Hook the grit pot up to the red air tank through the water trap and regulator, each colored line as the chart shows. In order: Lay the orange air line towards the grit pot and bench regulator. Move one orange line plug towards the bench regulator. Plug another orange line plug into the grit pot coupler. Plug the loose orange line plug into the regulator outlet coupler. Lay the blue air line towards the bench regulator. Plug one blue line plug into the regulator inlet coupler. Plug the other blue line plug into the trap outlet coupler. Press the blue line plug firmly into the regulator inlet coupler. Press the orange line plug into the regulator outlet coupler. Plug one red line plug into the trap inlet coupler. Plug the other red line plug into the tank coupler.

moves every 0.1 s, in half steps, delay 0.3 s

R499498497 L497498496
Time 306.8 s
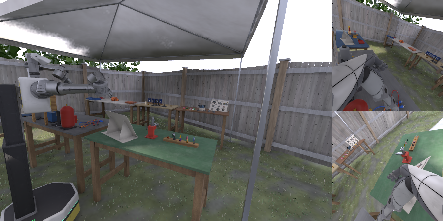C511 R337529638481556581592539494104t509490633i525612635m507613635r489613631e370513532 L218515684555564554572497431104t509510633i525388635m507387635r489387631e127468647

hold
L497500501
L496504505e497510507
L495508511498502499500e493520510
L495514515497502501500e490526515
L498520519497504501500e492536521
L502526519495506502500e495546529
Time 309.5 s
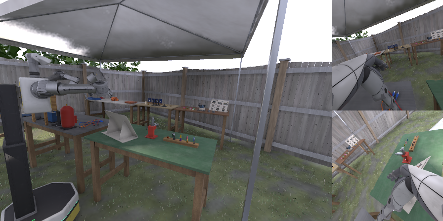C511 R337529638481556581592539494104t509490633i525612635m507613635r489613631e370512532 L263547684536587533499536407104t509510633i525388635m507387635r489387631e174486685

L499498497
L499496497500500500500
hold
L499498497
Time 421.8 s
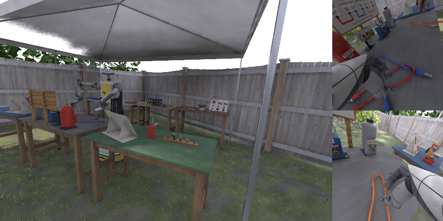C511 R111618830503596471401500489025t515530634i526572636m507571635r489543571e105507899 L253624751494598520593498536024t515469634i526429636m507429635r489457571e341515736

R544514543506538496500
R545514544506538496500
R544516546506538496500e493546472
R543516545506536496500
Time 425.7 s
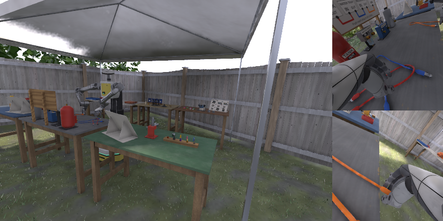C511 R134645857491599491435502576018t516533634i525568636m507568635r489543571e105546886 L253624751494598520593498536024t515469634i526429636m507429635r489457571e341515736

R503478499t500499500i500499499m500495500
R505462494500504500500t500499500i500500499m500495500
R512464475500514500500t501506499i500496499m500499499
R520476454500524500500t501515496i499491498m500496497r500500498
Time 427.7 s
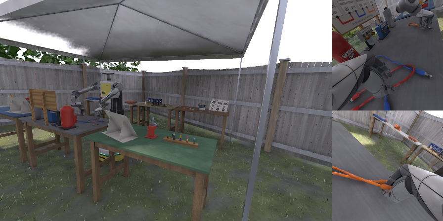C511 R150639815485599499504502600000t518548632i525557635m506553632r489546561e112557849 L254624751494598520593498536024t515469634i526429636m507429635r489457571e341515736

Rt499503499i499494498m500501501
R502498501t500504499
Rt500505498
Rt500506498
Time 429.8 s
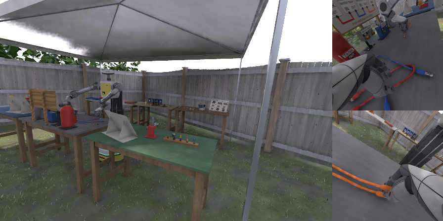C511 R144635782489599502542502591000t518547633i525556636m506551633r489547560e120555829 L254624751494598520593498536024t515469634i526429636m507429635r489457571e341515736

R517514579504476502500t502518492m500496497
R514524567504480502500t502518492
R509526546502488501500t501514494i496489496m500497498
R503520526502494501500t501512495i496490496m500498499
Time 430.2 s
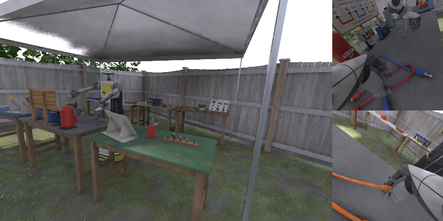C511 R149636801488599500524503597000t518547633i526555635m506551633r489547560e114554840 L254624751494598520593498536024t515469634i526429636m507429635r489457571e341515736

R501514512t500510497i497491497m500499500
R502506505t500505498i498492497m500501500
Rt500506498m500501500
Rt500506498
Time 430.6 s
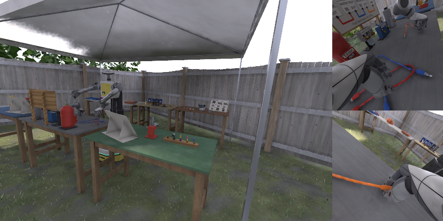C511 R150641809487599500516502599000t518547633i526556636m507552633r489547560e113556844 L254624751494598520593498536024t515469634i526429636m507429635r489457571e341515736

Rt500507498
Rt501507498m500499500
hold
hold
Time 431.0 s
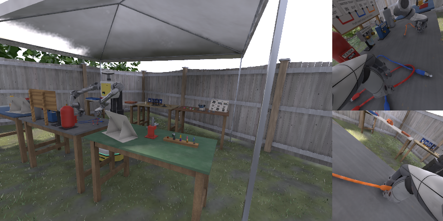C511 R150642809487599500516502599000t518546633i526555636m507553633r489547560e113556844 L254624751494598520593498536024t515469634i526429636m507429635r489457571e341515736

hold
hold
Rt501505498i498494498
Rt500502499i499498499
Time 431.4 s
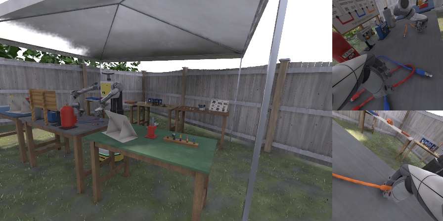C511 R150642809487599500516502599000t518546633i526555636m507553633r489547560e113556845 L254624751494598520593498536024t515469634i526429636m507429635r489457571e341515736

Rt500499500i500501500m500501500
hold
Rt500499500i500501500m500502500
Rt500498500m500502500
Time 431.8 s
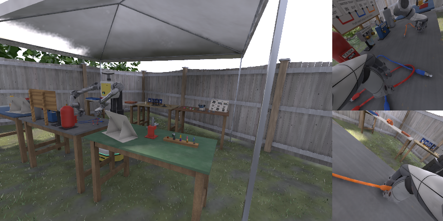C511 R150642809487599500516502599000t518545633i526556636m507553633r489547560e113556844 L254624751494598520593498536024t515469634i526429636m507429635r489457571e341515736

Rt499496500i500503499m500504500
Rt499492501i500508500m500509502r500498503
Rt498489501i500511500m500513502r500499505
Rt498490501i499509501m500511502r500499506
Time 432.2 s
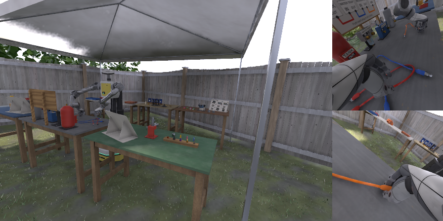C511 R150642809487599500516502599000t518544633i526558636m507555633r489547560e113556844 L254624751494598520593498536024t515469634i526429636m507429635r489457571e341515736

Ri499505500m500509501r500499506
Rm500507502r501499505
Rr501498504
Rm500505502
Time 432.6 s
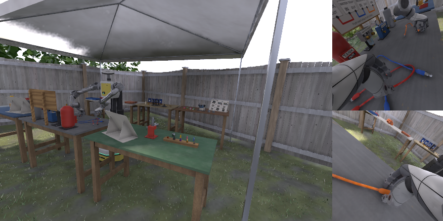C511 R150642809487599500516502599019t516532634i526569636m507566634r489546566e113556844 L254624751494598520593498536024t515469634i526429636m507429635r489457571e341515736

Rt500501500r500499502
hold
Rm501505502
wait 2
R499500502
R500496504m500504502
R505480509
R510460511
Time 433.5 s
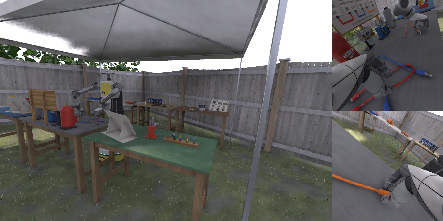C511 R150641809487599500516502599022t515532634i525570635m507570635r489543572e113556844 L254624751494598520593498536024t515469634i526429636m507429635r489457571e341515736

R513444511498512499500m500497499
R514438509499524497500m500496499
R508454502499532497500
R501478494499536497500
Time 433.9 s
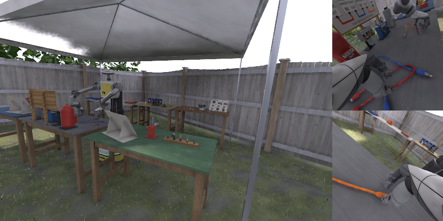C511 R151637810487599500516502599024t515532634i525570635m507574637r489543572e112554845 L253624751494598520593498536024t515469634i526429636m507429635r489457571e341515736

R496494489499540497500
R494496488499540497500
R494498488499538497500
R496498489496538498500
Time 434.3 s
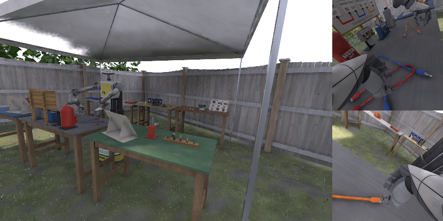C511 R153628811488599502537503593022t515532634i525570635m507570636r489543572e109550850 L254624751494598520593498536024t515469634i526429636m507429635r489457571e341515736

R496496489496538498500
R496496489496538498500
R495496487496538498500
R496498489496538498500
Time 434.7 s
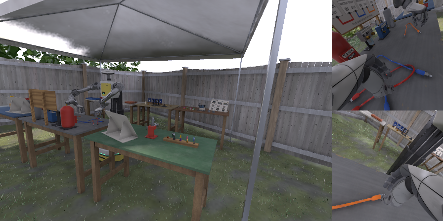C511 R152628808491599504563503578022t515532634i525570635m507570636r489543572e108551854 L253624751494598520593498536024t515469634i526429636m507429635r489457571e341515736

R496498489496538498500
R496496489496538498500
R496496489496538500500
R496496489496538500500
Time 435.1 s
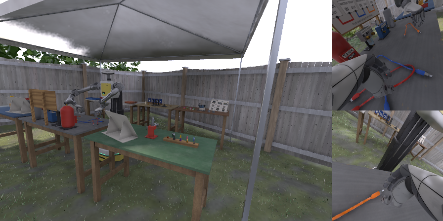C511 R151627805493600504582503557022t515532634i525570635m507570636r489543572e108551859 L253624751494598520593498536024t515469634i526429636m507429635r489457571e341515736

R496496489496538500500
R496496489496538500500
R496498489496538500500
R497498488496536500500
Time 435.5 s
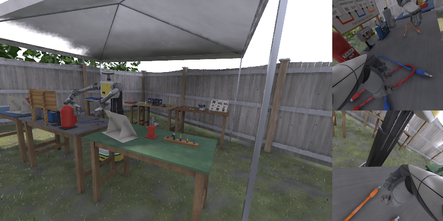C511 R150627802494600504595504531022t515532634i525570635m507570636r489543572e107551865 L253624751494598520593498536024t515469634i526429636m507429635r489457571e341515736

R499496488498538499500
R498496490498538499500
R496498489497538501500
R494496488497538501500
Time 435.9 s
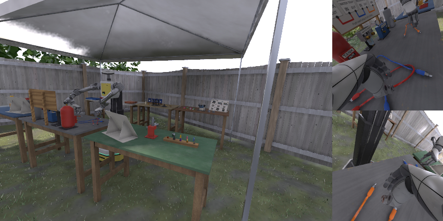C511 R149626799495600503600505502022t515532634i525570635m507570636r489543572e106550871 L253624751494598520593498536024t515469634i526429636m507429635r489457571e341515736

R496496489498538499500
R497496488500538500500
R497496488501538498500
R497496488501538498500
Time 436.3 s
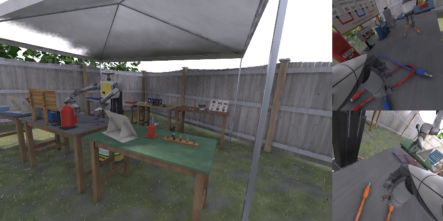C511 R148626796496600504596505474022t515532634i525570635m507570636r489543572e106549876 L253624751494598520593498536024t515469634i526429636m507429635r489457571e341515736

R498496490501538498500
R496496489501538498500
R496496489501538498500
R496496489501538498500
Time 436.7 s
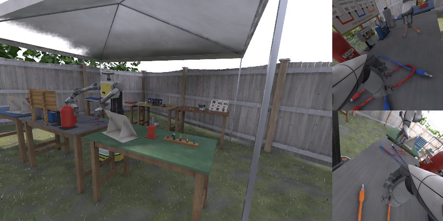C511 R147625793499600506585504447022t515532634i525570635m507570636r489543572e105548879 L253624751494598520593498536024t515469634i526429636m507429635r489457571e341515736

R497496488499538497500
R497498488499538497500
R498498490499538497500
R496496489501536498500
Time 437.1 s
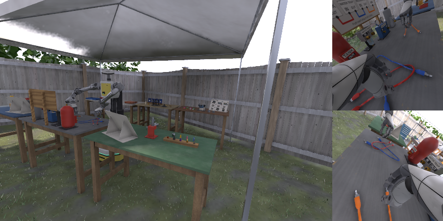C511 R146625791502600507566504425022t515532634i525570635m507570636r489543572e105546881 L253624751494598520593498536024t515469634i526429636m507429635r489457571e341515736

R496494489501538498500
R502494487499534497500e502510501
R512496484499522497500e525578521
R505498494500516500500e553636546
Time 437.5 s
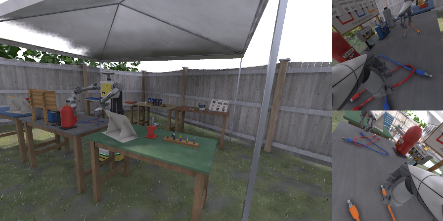C511 R145625788506600506543503410022t515532634i525570635m507570636r489543572e104543882 L253624751494598520593498536024t515469634i526429636m507429635r489457571e341515736

R492498503500516500500e561628547
R490498506500516500500e554596531
R496498498499514502500e549580513
R500500496499514502500e557586505
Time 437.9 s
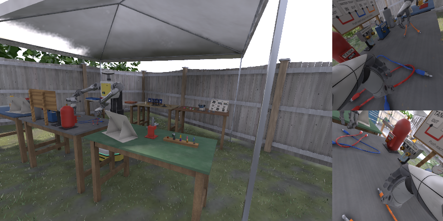C511 R146624784509599505525502403022t515532634i525570635m507570636r489543572e109557887 L254624751494598520593498536024t515469634i526429636m507429635r489457571e341515736

R499498493500520500500e592618498
R499498493501530498500e629640482
R497498492501538498500e645632466
R498498490500538500500e641604452
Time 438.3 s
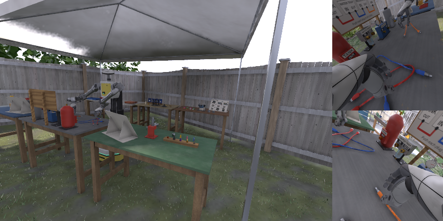C511 R144624784510599503513501401022t515532634i525570635m507570636r489543572e121576892 L253624751494598520593498536024t515469634i526429636m507429635r489457571e341515736

R500498491502534501500e620574449
R501498494502528501500e596552453
R500498496502520501500e565532462
R501498498502512501500e541518475
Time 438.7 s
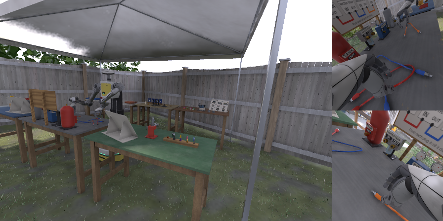C511 R143624782513599499488501401022t515532634i525570635m507570636r489543572e149602887 L254624752494598520593498536024t515469634i526429636m507429635r489457571e341515736

R503498499499506502500e527510482
Re520508485
hold
R502498501500500500500
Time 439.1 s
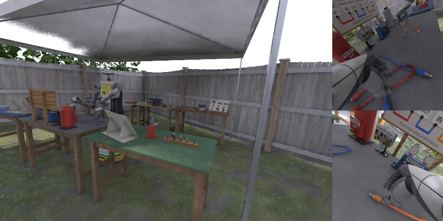C511 R143623781513599498472502404022t515532634i525570635m507570636r489543572e165610880 L254624751494598520593498536024t515469634i526429636m507429635r489457571e341515736

hold
R499498502
hold
hold
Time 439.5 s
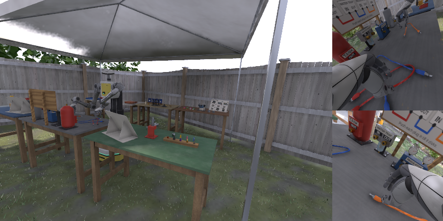C511 R143624780513599497470501405022t515532634i525570635m507570636r489543572e168611879 L254624751494598520593498536024t515469634i526429636m507429635r489457571e341515736

hold
R501498503501498503500
R500498500502492505500
R499496497500488509500e495498493
R499494497498482513500
R498494495500478518500e489496495
R496492494500472522500e486494493
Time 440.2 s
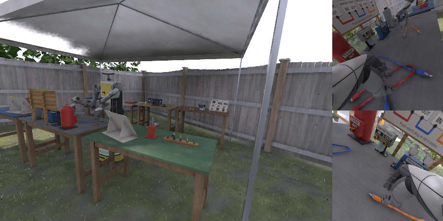C511 R143623780511599498473502404022t515532634i525570635m507570636r489543572e167611879 L254624751494598520593498536024t515469634i526429636m507429635r489457571e341515736

R495490491500466527500e481492493
R494490488499462530500e477492493
R494488488499458535500e474490494
R494488488501452538500e472488493
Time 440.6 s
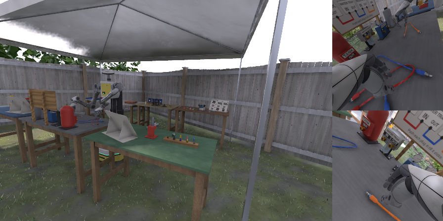C511 R141622779498600499489499401022t515532634i525570635m507570636r489543572e165610878 L254624751494598520593498536024t515469634i526429636m507429635r489457571e341515736

R492484485501448543500e470486492
R491484482501446545500e467484491
R493482479502442547500e464484492
R493480479502438552500e464482492
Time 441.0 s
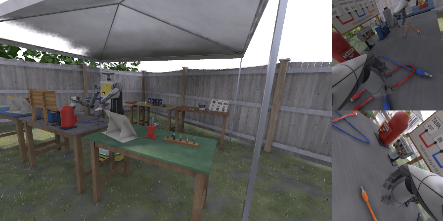C511 R139620776473596495521501402022t515532634i525570635m507570636r489543572e159608877 L254624751494598520593498536024t515469634i526429636m507429635r489457571e341515736

R493478477502434556500e462480491
R495476473503432559500e460476490
R496476471504430562500e460474490
R499474470504428564500e460472492
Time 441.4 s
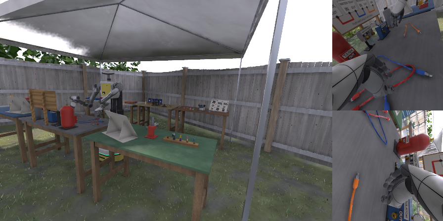C511 R136616770446581479557517420022t515532634i525570635m507570636r489543572e152604876 L254624751494598520593498536024t515469634i526429636m507429635r489457571e341515736

R503474470505426567500e458472491
R508474470505426567500e460470492
R514474471505424569500e460468492
R517478475506422570500e459466493
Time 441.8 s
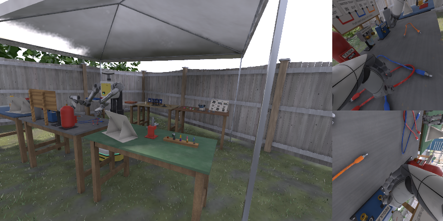C511 R135610762433553448574552457022t515532634i525570635m507570636r489543572e143599875 L254624751494598520593498536024t515469634i526429636m507429635r489457571e341515736

R520480476508422571500e459466493
R525484481507422572500e461462492
R528488484507422572500e462462495
R529494490508422571500e462462495
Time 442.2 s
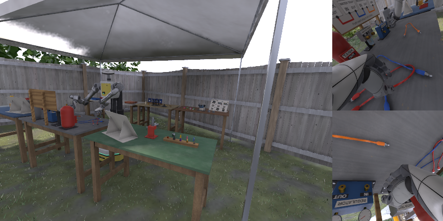C511 R138604754453525415550587498022t515532634i525570635m507570636r489543572e134592874 L254624751494598520593498536024t515469634i526429636m507429635r489457571e341515736

R529500496508422571500e463460498
R528504502508422571500e465458499
R527508509509424569500e467458500
R524512514508426566500e468458498
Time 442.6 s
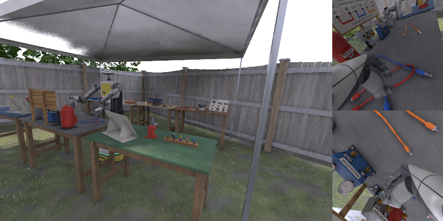C511 R146601750497517401493598517022t515532634i525570635m507570636r489543572e126584873 L254624751494598520593498536024t515469634i526429636m507429635r489457571e341515736

R519518520508426566500e469458500
R515520525509428564500e473460500
R511522528509432560500e476460499
R507524532510434558500e478460500
